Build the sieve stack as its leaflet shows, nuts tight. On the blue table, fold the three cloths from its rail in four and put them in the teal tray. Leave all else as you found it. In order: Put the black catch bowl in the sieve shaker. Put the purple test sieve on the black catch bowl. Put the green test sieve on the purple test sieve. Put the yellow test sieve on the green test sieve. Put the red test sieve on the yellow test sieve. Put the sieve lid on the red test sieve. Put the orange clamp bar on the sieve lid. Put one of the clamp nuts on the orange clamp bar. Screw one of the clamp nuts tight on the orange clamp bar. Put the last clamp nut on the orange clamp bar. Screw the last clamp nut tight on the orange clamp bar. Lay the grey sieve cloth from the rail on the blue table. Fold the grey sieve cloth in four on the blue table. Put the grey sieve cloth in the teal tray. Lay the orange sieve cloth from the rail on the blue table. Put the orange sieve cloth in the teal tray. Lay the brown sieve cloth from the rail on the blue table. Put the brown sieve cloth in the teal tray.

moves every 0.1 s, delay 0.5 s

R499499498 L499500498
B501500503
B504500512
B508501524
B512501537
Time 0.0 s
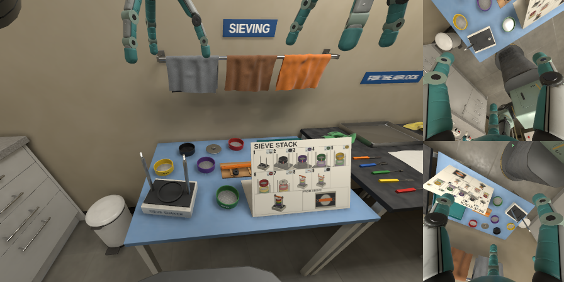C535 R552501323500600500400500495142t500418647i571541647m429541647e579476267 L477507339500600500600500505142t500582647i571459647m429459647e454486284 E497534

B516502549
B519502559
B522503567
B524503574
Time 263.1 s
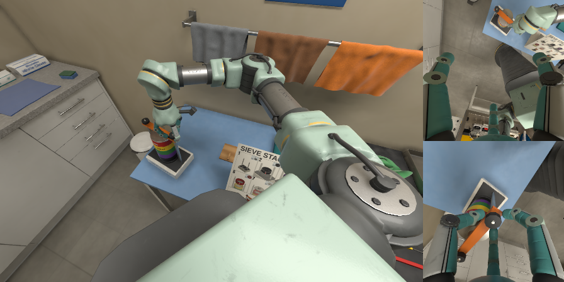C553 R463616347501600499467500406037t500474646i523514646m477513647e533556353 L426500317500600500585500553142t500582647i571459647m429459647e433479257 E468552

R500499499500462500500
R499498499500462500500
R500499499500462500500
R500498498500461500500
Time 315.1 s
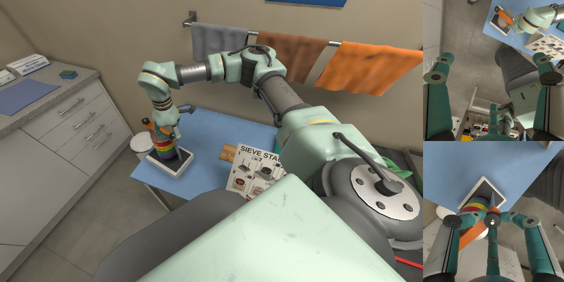C553 R463617347501600499469499405029t500476647i516513645m480509646e533552353 L426500317500600500585500553142t500582647i571459647m429459647e433479257 E468552

Ri503499501m499502500
Ri503499501m499502500
hold
hold
R500499498500496500500
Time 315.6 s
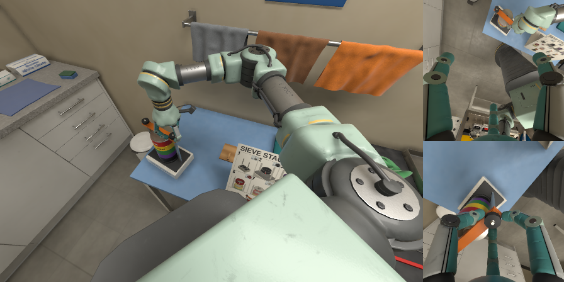C553 R463617347501600499469499405035t500473647i520514646m477511646e532552353 L426500317500600500585500553142t500582647i571459647m429459647e433479257 E468552

R500499498500485500500
R500498499500472500500
R499498499500464500500
R499498499500462500500
R499499499500462500500
R499498499500465500500
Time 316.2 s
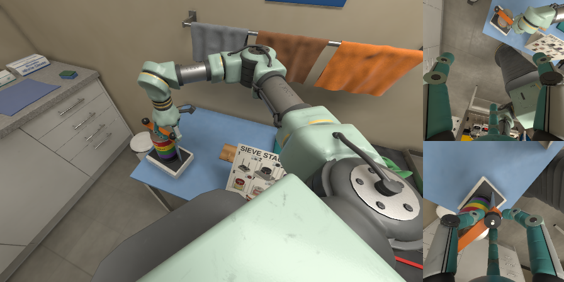C553 R463617347501600499471499404037t500473647i522513647m477513646e532552353 L426500317500600500585500553142t500582647i571459647m429459647e433479257 E468552

R500499499500477500500
hold
hold
hold
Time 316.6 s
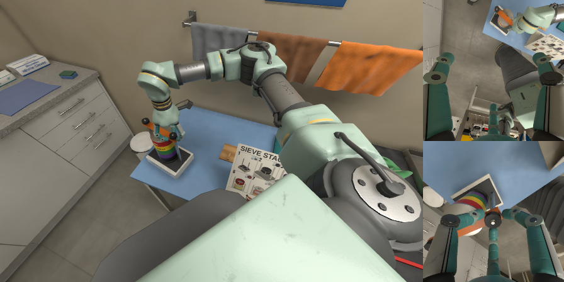C553 R463617347501600499512499401037t500473647i522513647m477513646e532549353 L426500317500600500585500553142t500582647i571459647m429459647e433479257 E468552

hold
hold
hold
Rt500505500i496498500m504499500
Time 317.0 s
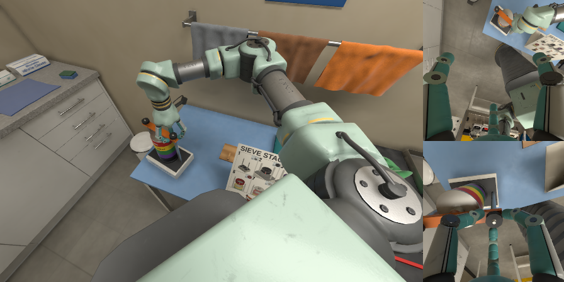C553 R463617347501600499537499407037t500473647i522513647m477513646e531548352 L426500317500600500585500553142t500582647i571459647m429459647e433479257 E468552

hold
Rt500505500i496497500m504498500
Rt500505500i500499500m504498500
Rt500501500
Rm504498500
R500499498500499500500t500504498i495497498m503498498
Rt500508497i490495496m507496496
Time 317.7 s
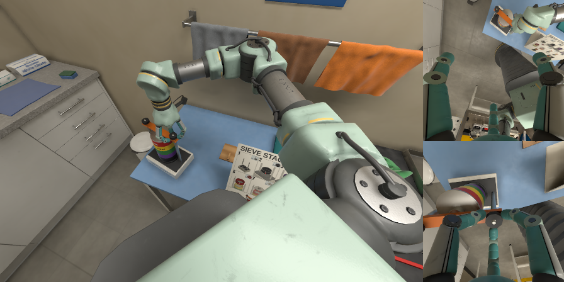C553 R463617347501600499537499407030t500477647i520512647m480512646e531548352 L426500317500600500585500553142t500582647i571459647m429459647e433479257 E468552

Ri490495496
hold
hold
Ri491494496m507496497
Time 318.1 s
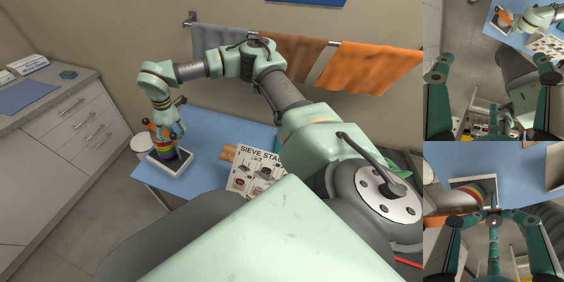C553 R463617347501600499537499407028t500479647i520512647m482511647e531548352 L426500317500600500585500553142t500582647i571459647m429459647e433479257 E468552

Rt500507497
hold
Rm507495497
Rt500508497i490494496m508495497
hold
Rm508495496
Ri490494495
hold
Rm509495496
Ri489493495
Rt500509497
R500498498500504500500t500509496
R500498498500508500500
R500499498500512500500
R500499498500513500500
R501498498500514500500
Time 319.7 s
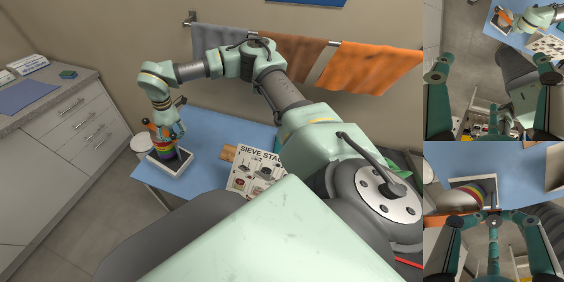C553 R463617347501600499538499407026t500480647i519511646m482510646e531548352 L426500317500600500585500553142t500582647i571459647m429459647e433479257 E468552

R501498498500514500500i487495495m508493496
R501498499500514500500
R501499499500514500500i485497494m507493496
R501499498501514500500
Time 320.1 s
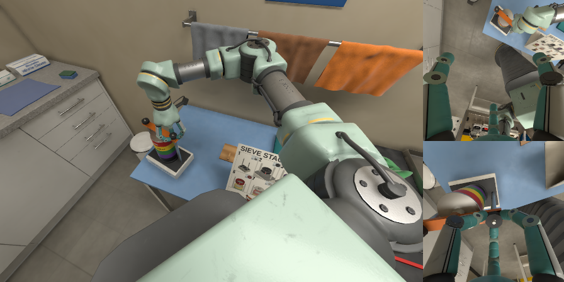C553 R463617347501600499527499404025t500480646i520510647m484511646e532548352 L426500317500600500585500553142t500582647i571459647m429459647e433479257 E468552

R501499498501512500500
R500499498500509500500i484499494m506493496
R500499498500506500500
R500499498500505500500
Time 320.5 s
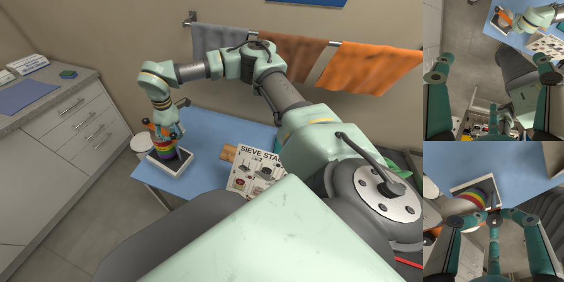C553 R463617347501600499511499401025t500480646i521509647m484510646e532549352 L426500317500600500585500553142t500582647i571459647m429459647e433479257 E468552

R499498498500505500500i484501494m506491496
R499498498500505500500
R498498498500505500500
R498498498500504500500i484502495m507489496
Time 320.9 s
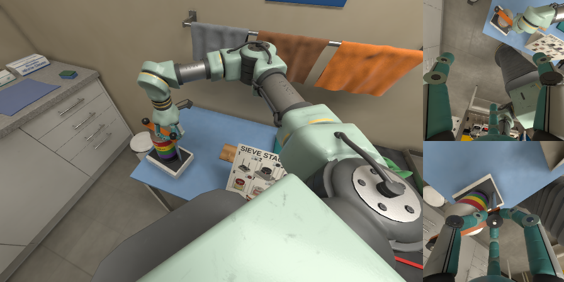C553 R463617347501600499500499400025t500480646i521508647m484511646e532550352 L426500317500600500585500553142t500582647i571459647m429459647e433479257 E468552

R499498499500505500500
R499498499500507500500
R499498498500510500500
R500499498500500500500
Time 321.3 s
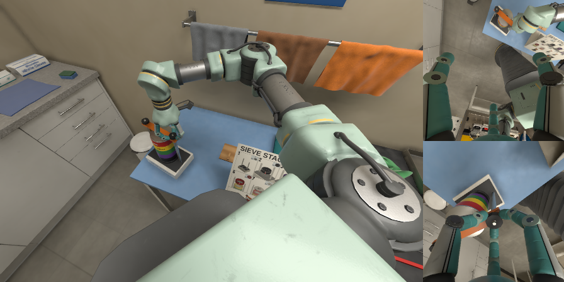C553 R463617347501600499494499400025t500480646i519508646m483512646e532550353 L426500317500600500585500553142t500582647i571459647m429459647e432479257 E468552

hold
hold
hold
hold
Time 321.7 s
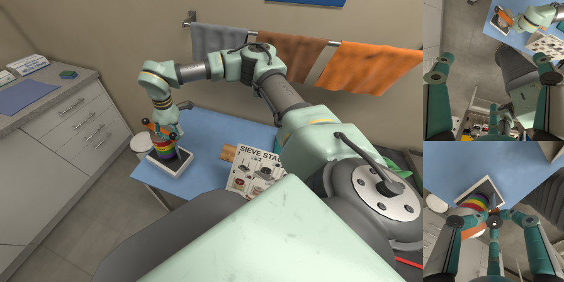C553 R463617347501600499486499401025t500481646i519509646m482511646e532551353 L426500317500600500585500553142t500582647i571459647m429459647e432479257 E468552

Rt500506498i489497496m509491495
Rt500503499i494500498m504495498
Rt500499500i500501500m499500500
R500499499t500498500i501502500m498501500
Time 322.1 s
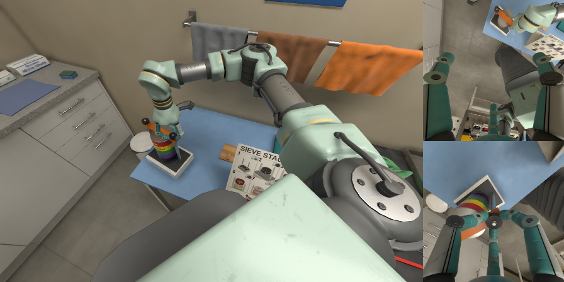C553 R463617347501600499490499401026t500480646i519509646m481511647e532551353 L426500317500600500585500553142t500582647i571459647m429459647e432479257 E468552

Rt500497500i502502500m497501500
Rt500496500i503502500m497502500
Ri503502500m497502500
Rt500498500i502502500m498501500
Rt500498500
R500498498
Ri500501500
Rt500499500
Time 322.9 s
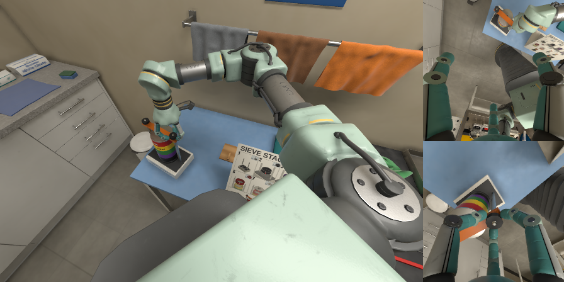C553 R463617348501600499490499401033t500476646i522511647m478513647e533551353 L426500317500600500585500553142t500582647i571459647m429459647e433479257 E468552

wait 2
R500499498500497500500
R500499498500489500500
R500499498500480500500
R499498497500475500500
R499498497500473500500
R499498497500473500500
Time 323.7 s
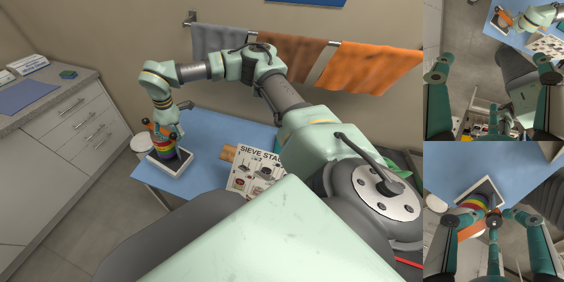C553 R463617347501600499490499401038t500473646i523513647m477513647e533551353 L426500317500600500585500553142t500582647i571459647m429459647e433479257 E468552

R500499498500476500500
R500499498500484500500
hold
hold
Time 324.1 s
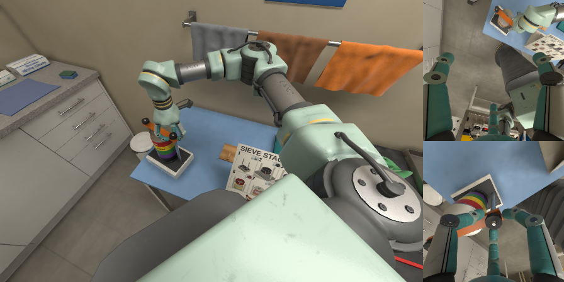C553 R463617347501600499512498401038t500473646i523513647m477513647e532549353 L426500317500600500585500553142t500582647i571459647m429459647e433479257 E468552

hold
hold
hold
hold
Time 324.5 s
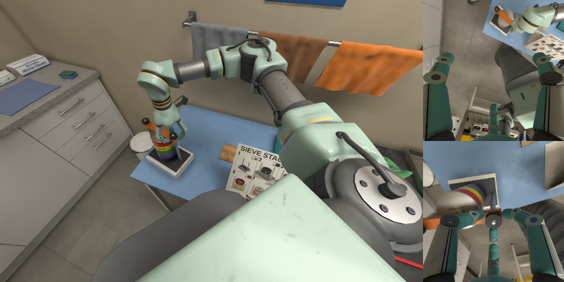C553 R463617347501600499537498407038t500473646i523513647m477513647e532548353 L426500317500600500585500553142t500582647i571459647m429459647e433479257 E468552

Rt500504500i496497500m505497500
hold
Rt500504500i495497500m505497500
Rt500504500i495498500m505497500
Rt500504501i499500500m501499500
Rt500501499i496498498m504498498
Rt500508496i487493493m513493493
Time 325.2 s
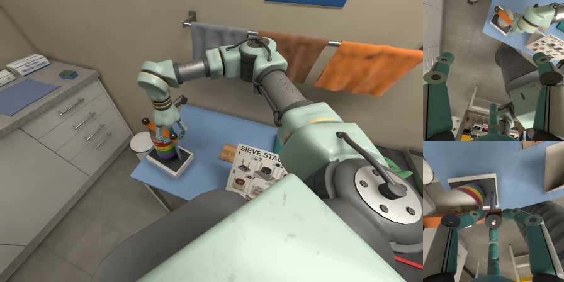C553 R463617347501600499538498407031t500476646i521511647m480512647e531548352 L426500317500600500585500553142t500582647i571459647m429459647e433479257 E468552

Rt500515492i479488488m521488487
R499498499t500518491i476486485m524486485
hold
hold
hold
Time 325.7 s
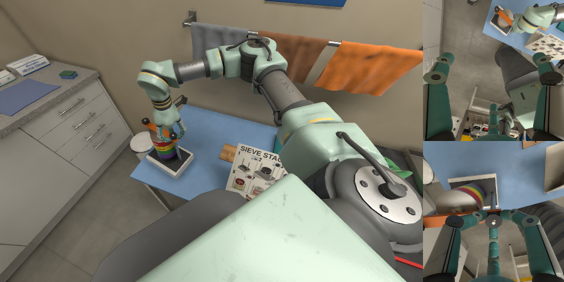C553 R463617347501600499537498407026t500478646i518510647m482511647e532548353 L426500317500600500585500553142t500582647i571459647m429459647e433479257 E468552

hold
hold
R500498498
hold
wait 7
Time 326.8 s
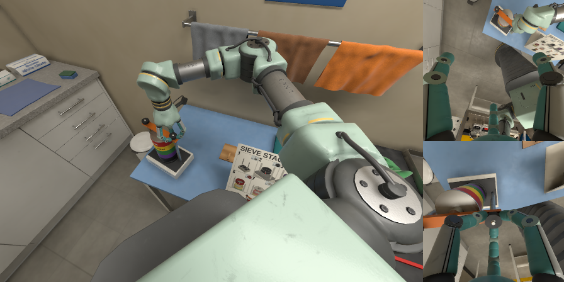C553 R463617347501600499538498407024t500479646i518510646m483510646e531548352 L426500317500600500585500553142t500582647i571459647m429459647e433479257 E468552

R500497499500501500500
R500497499500505500500
R500498499500510500500
R500498498500513500500
R500498498501514500500
R500498498500514500500
R500498499500514500500i475490486
R501498499500514500500i474491486m520484487
R501498499500514500500
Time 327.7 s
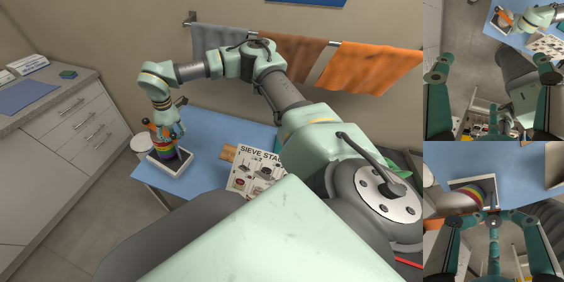C553 R463617347501600499529498404024t500479646i518509646m484511646e532548353 L426500317500600500585500553142t500582647i571459647m429459647e433479257 E468552

R501498498500513500500i472492486m518483487
R501498498500510500500
R501498498500508500500i470495485m516483488
R501498498500506500500
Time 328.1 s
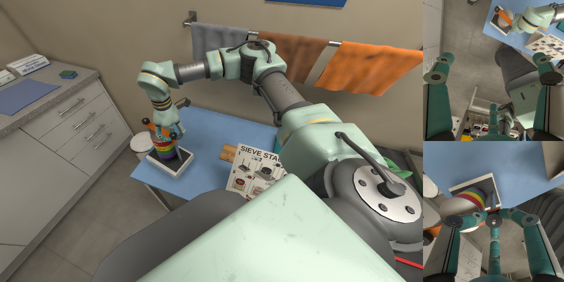C553 R463617347501600499514498401024t500480646i521507646m486512646e532549352 L426500317500600500585500553142t500582647i571459647m429459647e433479257 E468552

R501499498500498500500
Ri469496485m516482488
R501498498500497500500
Rt501517492i469497485m516482488
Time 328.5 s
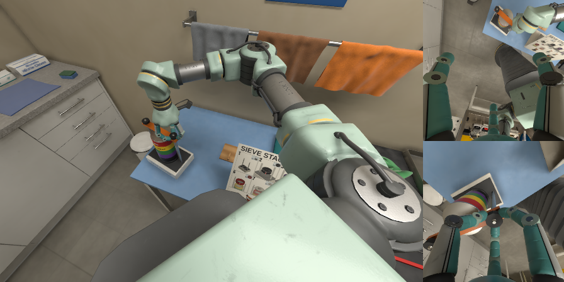C553 R463617347501600499501499400024t500480646i522506646m487511645e532550352 L426500317500600500585500553142t500582647i571459647m429459647e433479257 E468552

hold
Rt500509496i482497493m510491494
Rt500501500i498499500m501499500
Rt500498500i501500500m499501500
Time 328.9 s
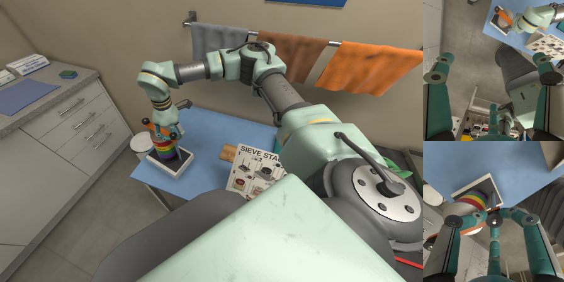C553 R462617347501600499504499400024t500480646i521507646m486511646e532550353 L426500317500600500585500553142t500582647i571459647m429459647e433479257 E468552

R501499498t500497500i502501500m498501500
Rt500497499i502502499m497501499
Ri502502500
Rt500498500m498501500
Rt500499500i501502500m496502500
Rt500499501i499503500m496501501
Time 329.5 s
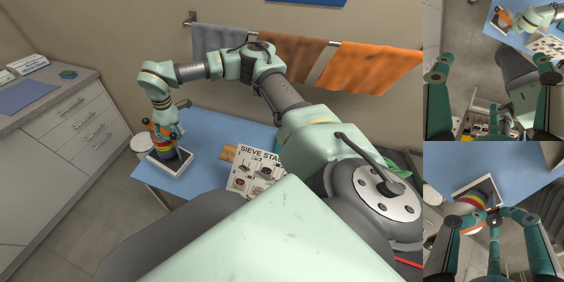C553 R462617347501600498503498400029t500477646i523507647m484512646e532550353 L426500317500600500585500553142t500582647i571459647m429459647e433479257 E468552

Ri499504500m496501501
Ri499503500
Ri499502500
Rm499500500
Rt500499500
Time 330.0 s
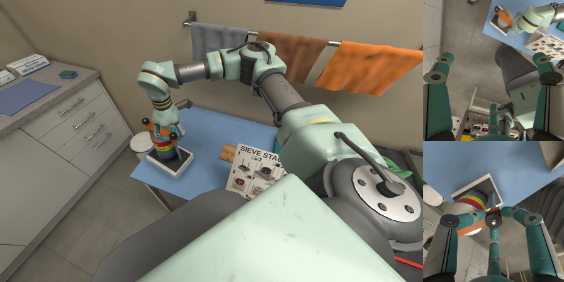C553 R462617347501600498503498400035t500474646i525509647m480513646e532550353 L426500317500600500585500553142t500582647i571459647m429459647e433479257 E468552

hold
R500495499t500498500i501501500m498500500
R500488498
R500479498t500496500i503502500m496502500
R500470498
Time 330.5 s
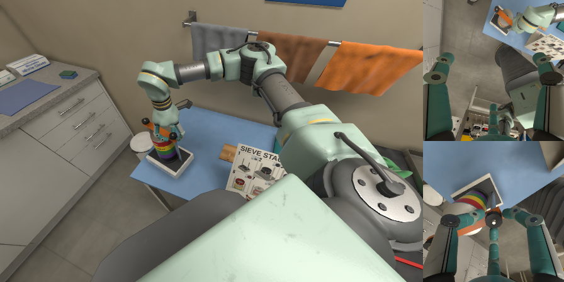C553 R462617347501600498503498400038t500473646i523513647m477514646e532550353 L426500317500600500585500553142t500582647i571459647m429459647e433479257 E468552

R501464500t500495500i505503500m495503500
R503462502m497502500
R505465504501499500500t500495500i505503500m495503500
R507472506503496501500m497502500
R508478507505493501500t500495500i505503500m495503500
